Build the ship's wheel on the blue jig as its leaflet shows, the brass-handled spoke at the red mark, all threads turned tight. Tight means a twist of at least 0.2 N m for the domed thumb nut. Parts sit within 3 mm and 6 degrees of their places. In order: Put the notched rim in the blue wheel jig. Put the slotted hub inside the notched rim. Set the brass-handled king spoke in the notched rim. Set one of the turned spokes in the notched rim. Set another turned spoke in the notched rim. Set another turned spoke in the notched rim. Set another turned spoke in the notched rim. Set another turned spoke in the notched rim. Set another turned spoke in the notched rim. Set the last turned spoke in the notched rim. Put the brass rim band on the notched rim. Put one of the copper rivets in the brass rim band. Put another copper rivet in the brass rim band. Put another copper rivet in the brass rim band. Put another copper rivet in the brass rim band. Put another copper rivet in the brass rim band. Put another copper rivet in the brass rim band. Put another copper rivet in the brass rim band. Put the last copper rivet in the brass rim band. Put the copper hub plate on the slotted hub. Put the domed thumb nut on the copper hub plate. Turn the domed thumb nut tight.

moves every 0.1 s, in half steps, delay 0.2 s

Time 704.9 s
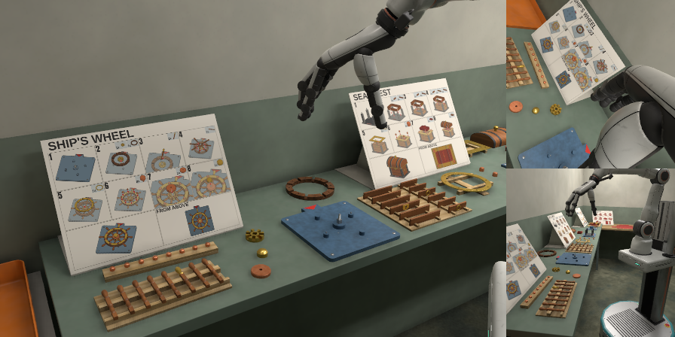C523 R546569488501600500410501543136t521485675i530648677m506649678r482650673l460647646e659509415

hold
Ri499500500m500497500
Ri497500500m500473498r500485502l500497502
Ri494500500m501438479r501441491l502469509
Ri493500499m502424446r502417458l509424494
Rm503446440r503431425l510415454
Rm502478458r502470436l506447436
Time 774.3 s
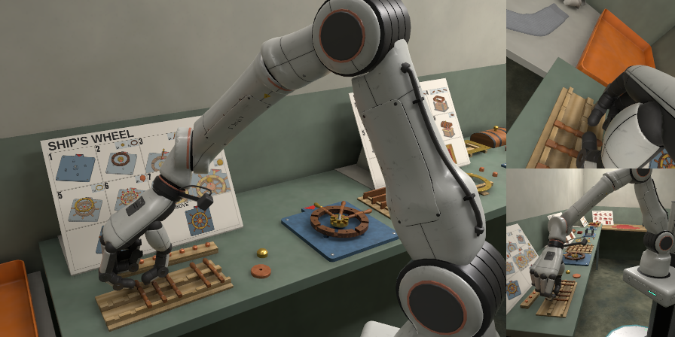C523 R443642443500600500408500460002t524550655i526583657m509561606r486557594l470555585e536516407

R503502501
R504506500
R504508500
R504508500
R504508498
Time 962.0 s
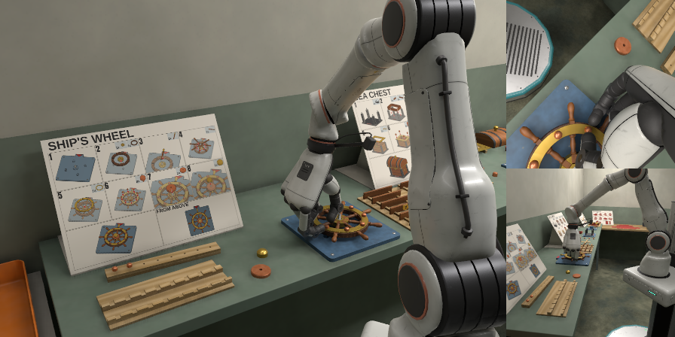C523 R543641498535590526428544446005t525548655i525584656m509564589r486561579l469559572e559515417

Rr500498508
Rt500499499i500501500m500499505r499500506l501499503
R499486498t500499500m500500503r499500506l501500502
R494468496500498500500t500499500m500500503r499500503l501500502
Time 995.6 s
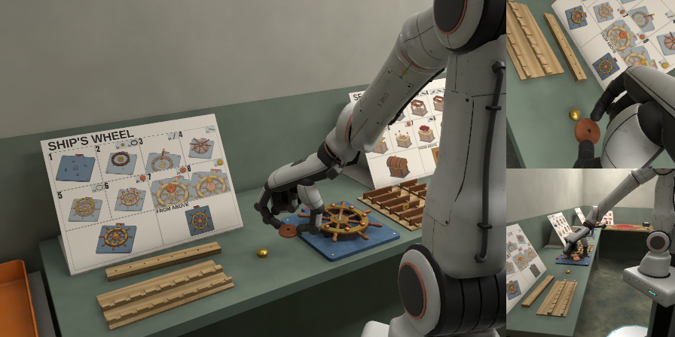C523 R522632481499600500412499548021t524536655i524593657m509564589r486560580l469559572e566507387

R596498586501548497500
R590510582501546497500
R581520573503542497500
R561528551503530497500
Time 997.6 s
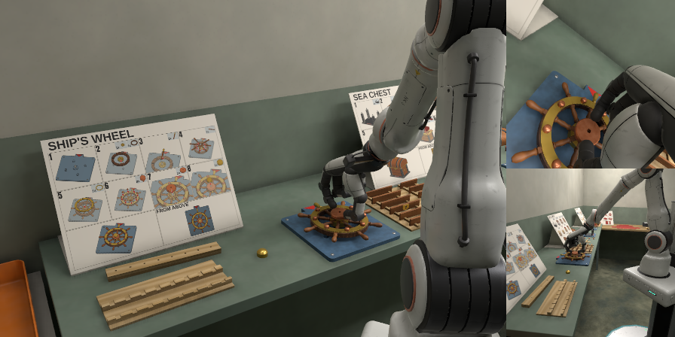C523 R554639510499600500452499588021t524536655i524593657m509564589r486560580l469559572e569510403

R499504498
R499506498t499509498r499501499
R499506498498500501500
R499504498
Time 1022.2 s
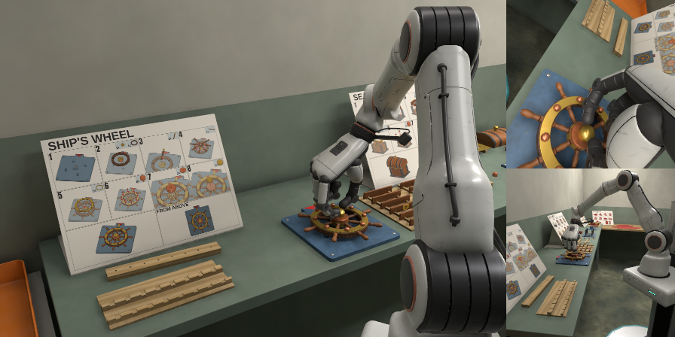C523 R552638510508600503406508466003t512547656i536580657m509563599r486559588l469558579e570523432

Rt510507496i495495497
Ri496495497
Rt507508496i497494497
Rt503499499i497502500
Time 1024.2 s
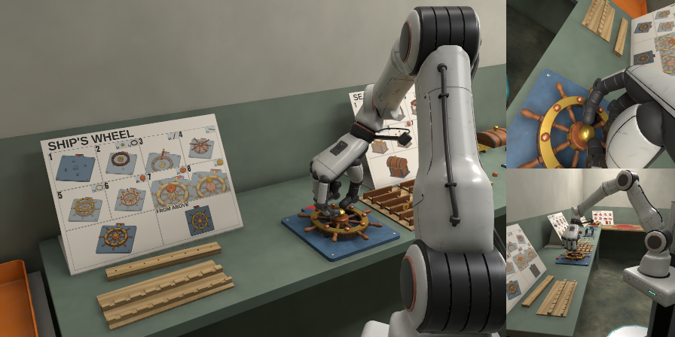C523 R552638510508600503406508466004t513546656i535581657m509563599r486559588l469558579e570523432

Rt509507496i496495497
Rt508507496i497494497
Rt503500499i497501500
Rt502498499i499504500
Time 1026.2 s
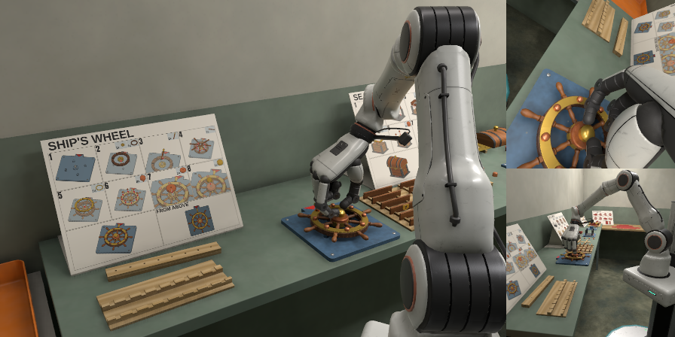C523 R552638510508600503406508466005t515546656i534581657m509563599r486559588l469558579e570523432

Rt508507496i496495496
Ri498494497
Rt502499499i498502500
Rt501496499i500505500
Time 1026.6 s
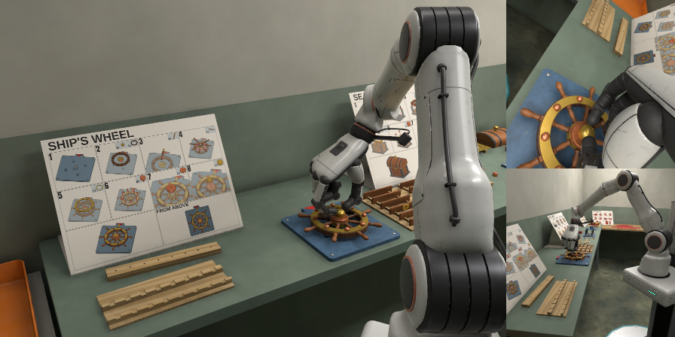C523 R552638510508600503406508466008t522544656i526583656m509563599r486559588l469558579e570523432

Rt500495499
Rt496497500i505503500
Rt490501500i509499500
Rt487505500i513496500
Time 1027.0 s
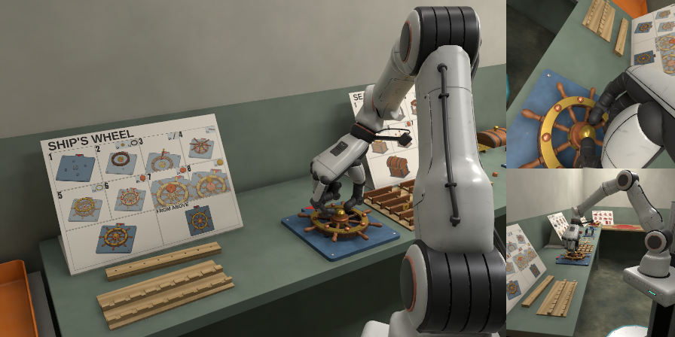C523 R552638510508600503406508466013t523541655i526587656m509563599r486559588l469558579e570523432

Rt488506500i510495500
Rt495507500i504494499
Rt503508499i498492498
Rt507509498i495491497
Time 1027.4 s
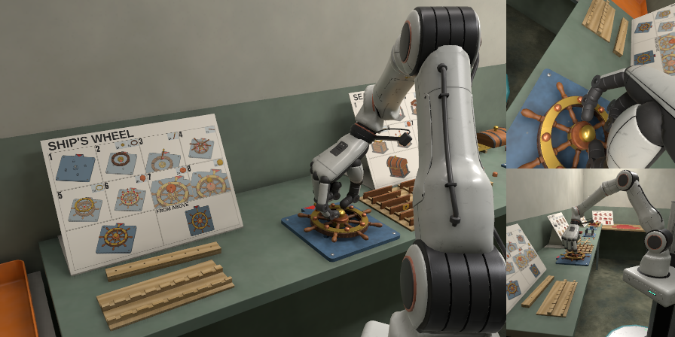C523 R552638510508600503406508466008t510544655i539584656m509563599r486559588l469558579e570523432

Rt507506499i495493498
Rt507506498i496495498
Rt508505498i496496498
Rt509505497i495496497
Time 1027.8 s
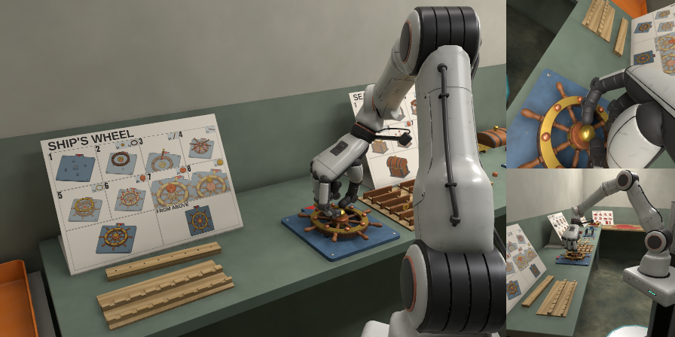C523 R552638510508600503406508466002t510548656i538579656m509563599r486559588l469558579e570523432

Rt509505497i494496497
Rt510506497i494496497
Rt510507497i495495497
Rt509507496i496495497
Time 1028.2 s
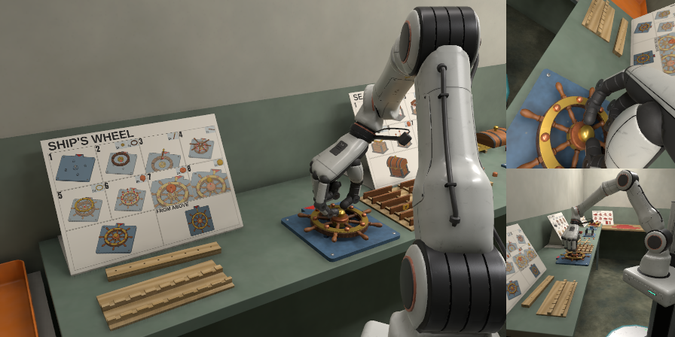C523 R552638510508600503406508466006t515545656i534581657m509563599r486559588l469558579e570523432

Ri497495497
Rt503500499i497501500
Rt502497499i499504500
Rt501495499i500506500
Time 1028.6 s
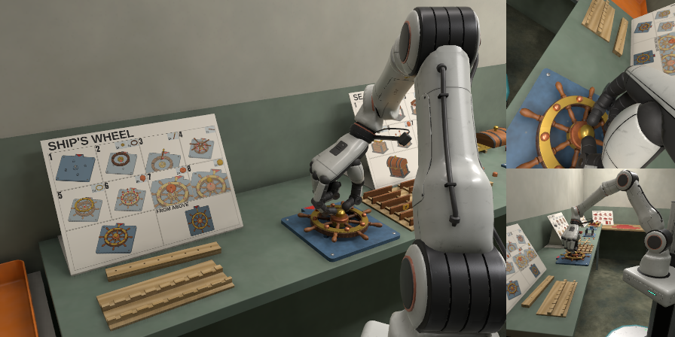C523 R552638510508600503406508466008t522544656i526583657m509563599r486559588l469558579e570523432

Rt498496500i503505500
Rt492499500i507501500
R499500498t487504500i511496500
Rt487506500i512494500
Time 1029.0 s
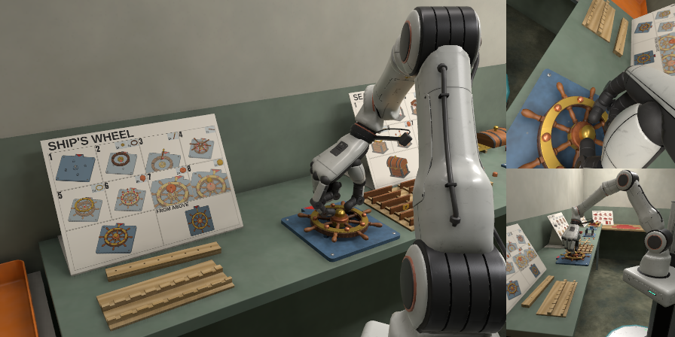C523 R552638510508600503406508466015t522540655i528589657m509563599r486559588l469558579e570523432

Rt493507499i507494499
Rt500507499i500493498
Rt505509499i495492498
Rt506509499i495492498
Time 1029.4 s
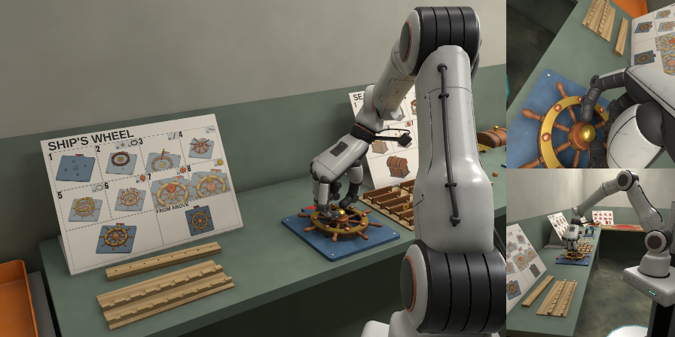C523 R552638510508600503406508466006t509545655i540583656m509563599r486559588l469558579e570523432

Rt507506499
Rt508505498i496495498
Rt509505497i495496497
Rt509505497i494496497
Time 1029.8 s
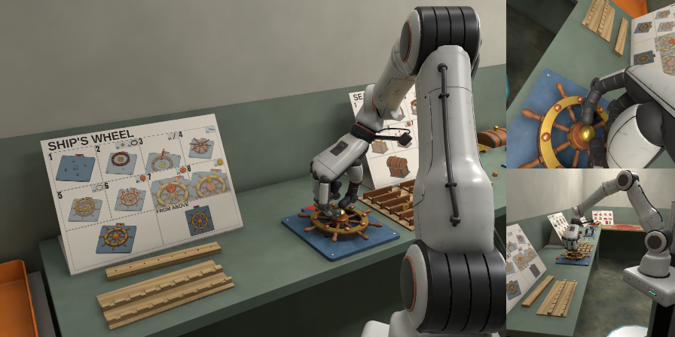C523 R552638510508600503406508466001t510549656i538579656m509563599r486559588l469558579e570523432

Rt509506496i494496496
Rt510506496i495496496
Rt509507496i495495497
Rt508508496i496495497
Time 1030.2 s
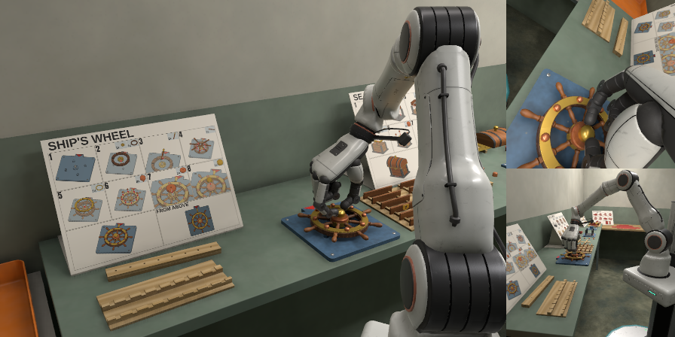C523 R552638510508600503406508466007t517545656i531582657m509563599r486559588l469558579e570523432

hold
Rt502499499i499503500
Rt501496499i500506500
Rt500495499i501506500
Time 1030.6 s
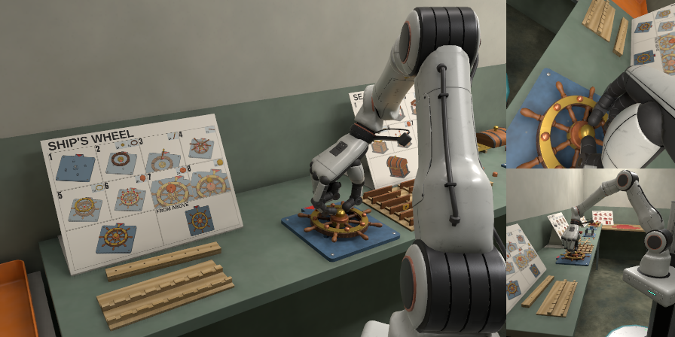C523 R552638510508600503406508466008t523544656i525583656m509563599r486559588l469558579e570523432

Rt494497500i505503500
Rt489502500i510498500
Rt487505500i513495500
Rt490507500i509494500
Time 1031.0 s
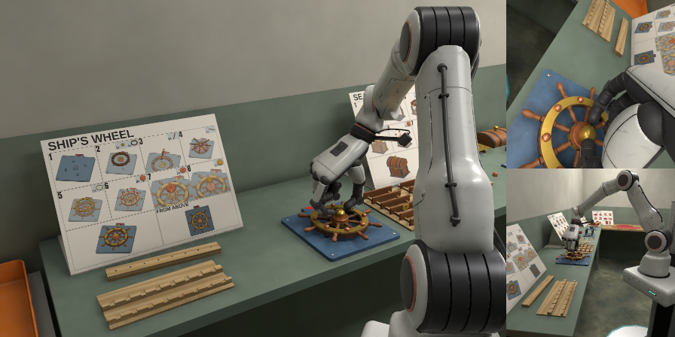C523 R552638510508600503406508466015t520540655i529589656m509563599r486559588l469558579e570523432

Rt497507499i503493499
Rt503508499i497492498
Rt507509498i495491497
Rt507506499i496494498
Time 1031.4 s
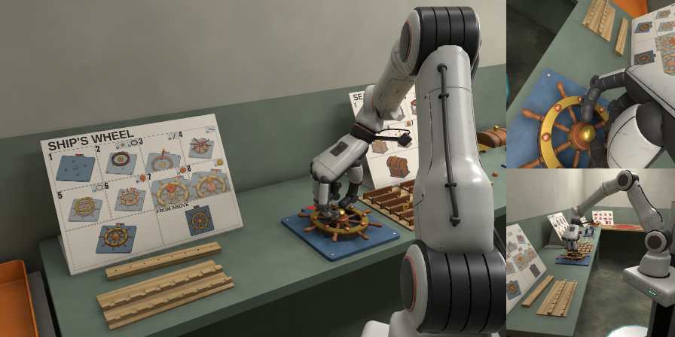C523 R552638510508600503406508466005t508547655i540582656m509563599r486559588l469558579e570523432

Ri496495498
Rt508505498i495496498
Rt509505497i495496497
Rt510505497i494496497
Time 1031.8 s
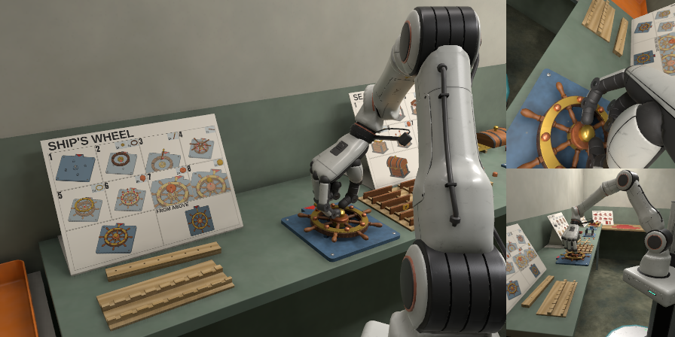C523 R552638510508600503406508466002t511548656i537579656m509563599r486559588l469558579e570523432

Rt510506497i494496497
Rt509507497i494496497
Rt509507496i496495497
hold
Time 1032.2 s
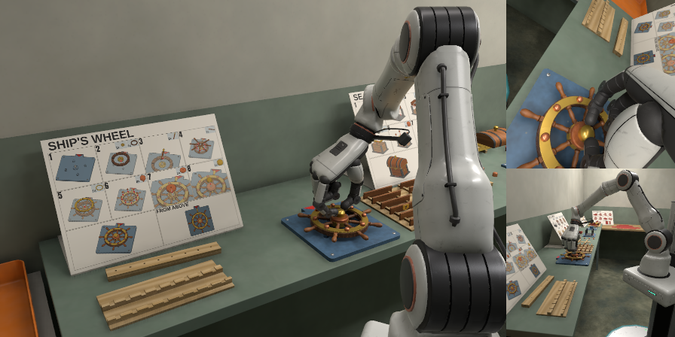C523 R552638510508600503406508466007t518545657i530582657m509563599r486559588l469558579e570523432

Rt503499499i499502500
Rt501497499i499505500
Rt501496499i500506500
Rt497497500i503504500
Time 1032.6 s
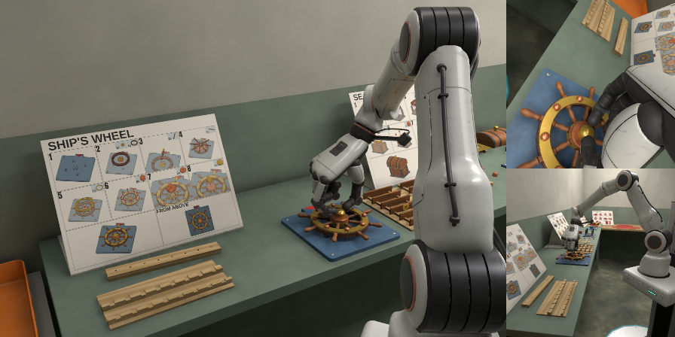C523 R552638510508600503406508466009t523543656i526583656m509563599r486559588l469558579e570523432

Rt491500500i509500500
Rt487504500i512496500
Rt487506500i511494500
Rt494506499i505494499
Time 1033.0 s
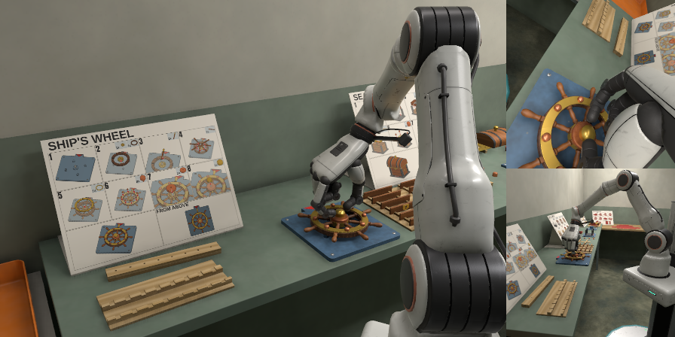C523 R552638510508600503406508466014t520540655i530588657m509563599r486559588l469558579e570523432

Rt501508499i499493498
Rt506509498i495491497
Rt507507499i495493498
Rt507506499
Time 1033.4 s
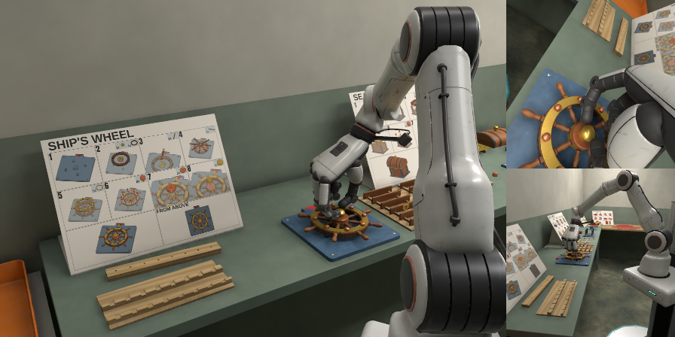C523 R552638510508600503406508466002t509548655i539579655m509563599r486559588l469558579e570523432

Rt508505498i496495498
Rt508505497i495496497
Rt509505497i494496497
Rt509506497i494496497
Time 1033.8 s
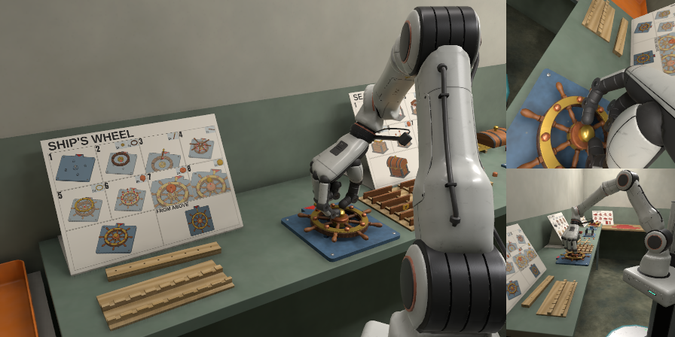C523 R552638510508600503406508466003t512547656i536580657m509563599r486559588l469558579e570523432

Rt510507497i495495497
Rt509507496i496495497
Rt508507496i497495497
Rt504500499i497501500
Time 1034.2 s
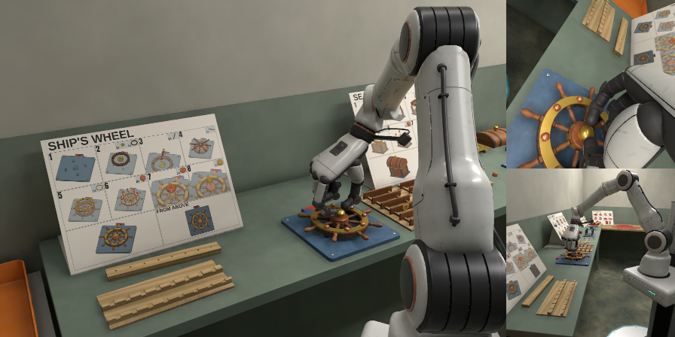C523 R552638510508600503406508466007t519545657i529583657m509563599r486559588l469558579e570523432

Rt502498499i499504500
Rt501495499i499506500
Rt499496500i502505500
Rt493499500i506501500
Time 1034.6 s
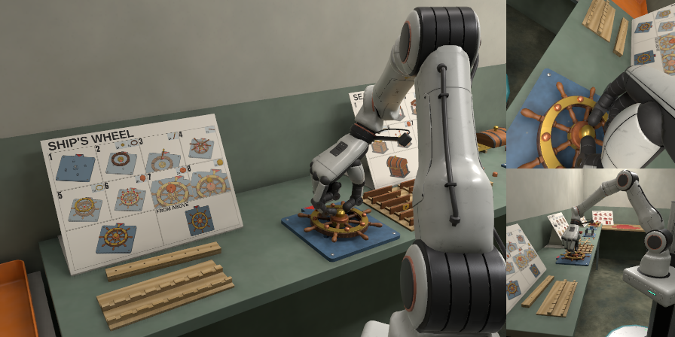C523 R552638510508600503406508466010t524543656i526585657m509563599r486559588l469558579e570523432

Rt488503500i511497500
Rt486506500i512494500
Rt491506499i508494499
Rt499507499i502494499
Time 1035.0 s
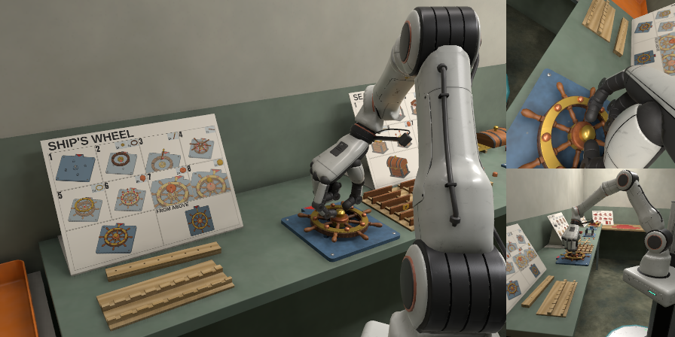C523 R552638510508600503406508466012t514542655i535587657m509563599r486559588l469558579e570523432

Rt504508499i496492498
Rt506509498i494491497
Rt507506499i496495498
Rt508506498
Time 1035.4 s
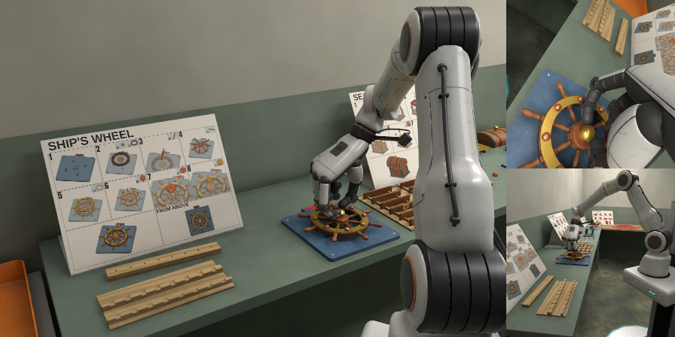C523 R552638510508600503406508466001t509548655i538579656m509563599r486559588l469558579e570523432

Rt509505498i496496497
Rt509505497i495496497
Rt510505497i494496497
Rt510506497i494496497
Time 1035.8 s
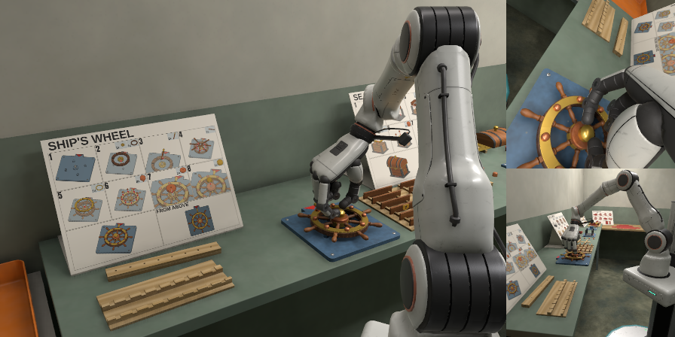C523 R552638510508600503406508466003t512547656i537580657m509563599r486559588l469558579e570523432

Rt509507496i494495496
Rt508507496i496495497
hold
Rt503499499i499502500
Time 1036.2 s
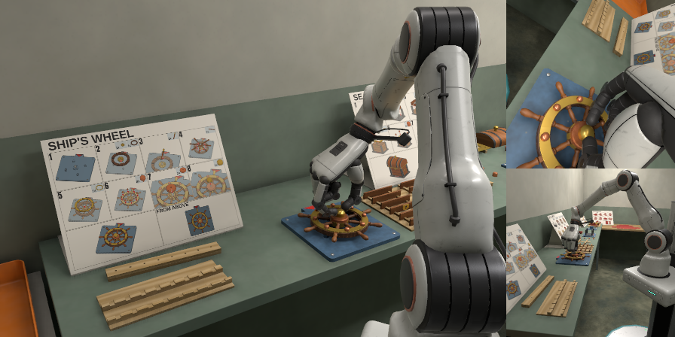C523 R552638510508600503406508466007t521544656i527583657m509563599r486559588l469558579e570523432

Rt501496499i499505500
Rt500496499i500506500
Rt495497500i504504500
Rt490501500i510499500
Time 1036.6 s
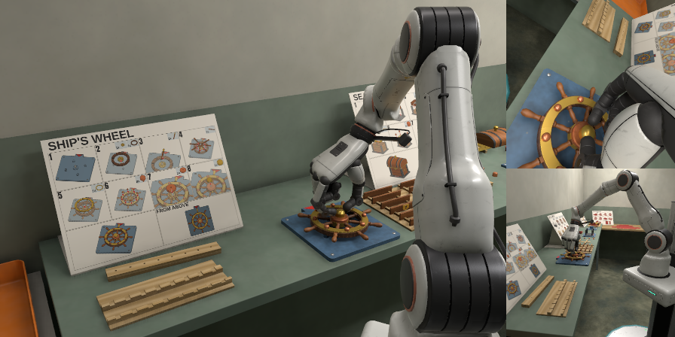C523 R552638510508600503406508466012t524542655i526586657m509563599r486559588l469558579e570523432

Rt487505500i513495500
Rt489506500i511494500
Rt496507500i504494499
Rt502508499i497493498
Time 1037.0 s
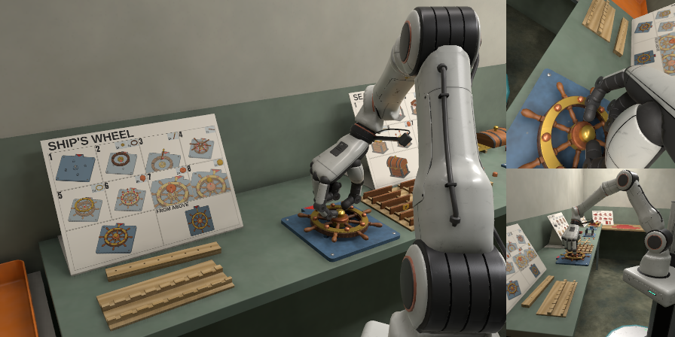C523 R552638510508600503406508466010t511543655i538585657m509563599r486559588l469558579e570523432

Rt506509498i494491497
Rt507507499
Rt507506498i496495498
Rt508505498
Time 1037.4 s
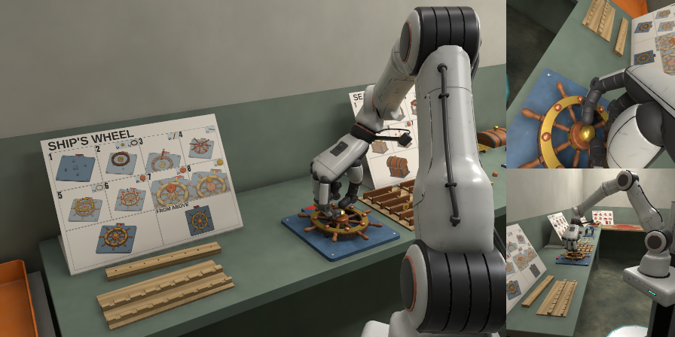C523 R552638510508600503406508466001t510549655i538579656m509563599r486559588l469558579e570523432

Rt509505497i495496497
Rt509505497i494496497
Rt510506496i494496497
Rt509507496i494496497
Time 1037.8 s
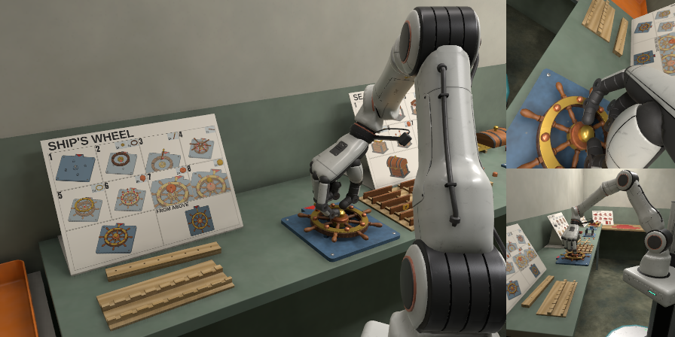C523 R552638510508600503406508466004t514546657i535580657m509563599r486559588l469558579e570523432

Rt509507496i496495497
Rt508508496i497495497
Rt503500499i498502500
Rt502497499i499504500
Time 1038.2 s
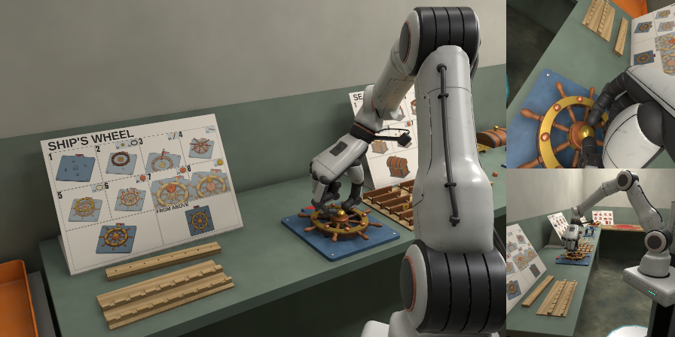C523 R552638510508600503406508466008t521544656i527583657m509563599r486559588l469558579e570523432

Rt501496499i500506500
Rt498496500i503504500
Rt492499500i508501500
Rt487503500i511497500
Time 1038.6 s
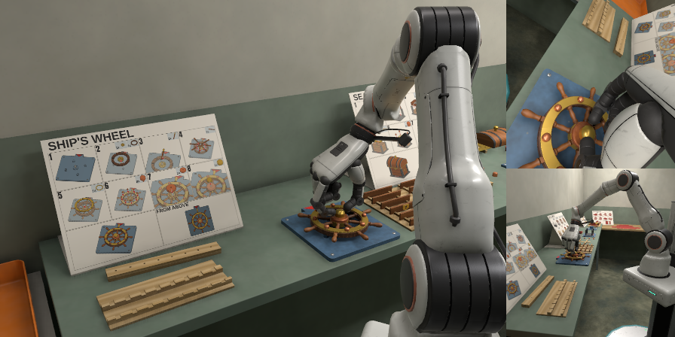C523 R552638510508600503406508466013t524541655i526588656m509563599r486559588l469558579e570523432

Rt487506500i511494500
Rt493507500i507494500
Rt500508499i500493499
Rt505509498i496492497
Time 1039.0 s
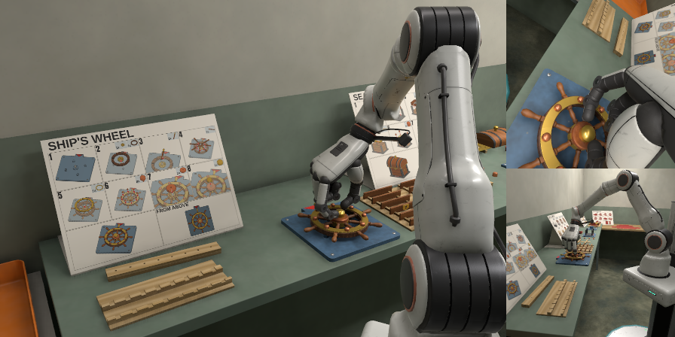C523 R552638510508600503406508466010t511543655i538585657m509563599r486559588l469558579e570523432

Rt506509498i495492497
Rt507506498i496495498
hold
Rt509505497i495496497
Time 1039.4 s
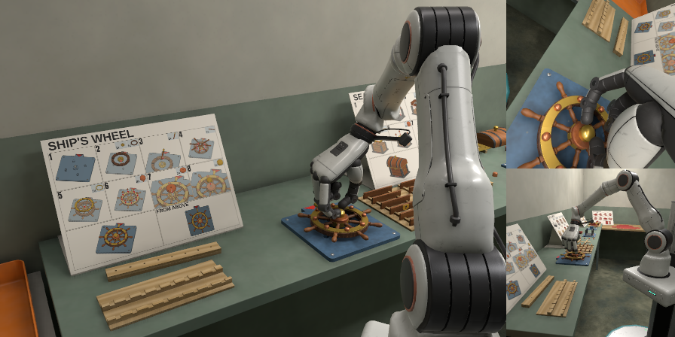C523 R552638510508600503406508466001t510549656i538579656m509563599r486559588l469558579e570523432

Rt509505497i494496497
Rt510506497i494496497
Rt510506497i495496497
Rt509507496i496495497
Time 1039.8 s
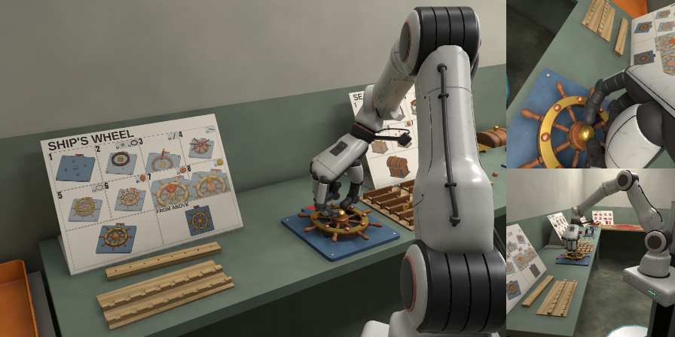C523 R552638510508600503406508466005t514546656i534581657m509563599r486559588l469558579e570523432

Rt508507496i496495497
hold
R502500495t502499499i498503500
Rt501496499i499506500
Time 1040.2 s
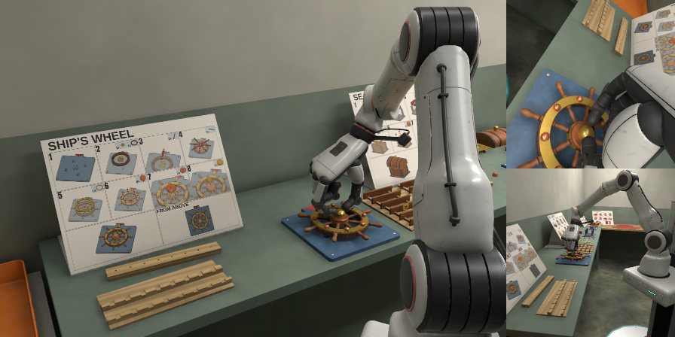C523 R552638510508600503406508466008t522544656i526583657m509563599r486559588l469558579e570523432

Rt500496499i501506500
Rt495497500i506503500
Rt489502500i511498500
Rt486505500i512495500
